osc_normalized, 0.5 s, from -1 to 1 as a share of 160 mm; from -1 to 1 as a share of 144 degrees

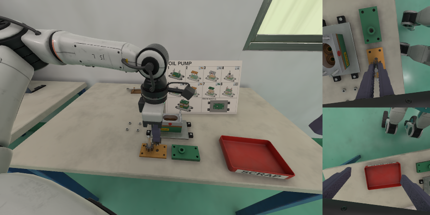R 400 -259 273, 0 1 -100, 0 100 1, 128. L 364 147 106, 0 0 -100, -95 -32 0, 11. Base. Head 24 38. Camera 149 35 430, 72 32 -62, 40 -92 0

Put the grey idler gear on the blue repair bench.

[0.000, 0.000, 0.000, 0.000, 0.000, 0.000, -1.00, 0.006, 0.003, -0.197, 0.000, -0.001, 0.004, 1.00, 0.000, 0.000, 0.000, 0.000, 0.000]
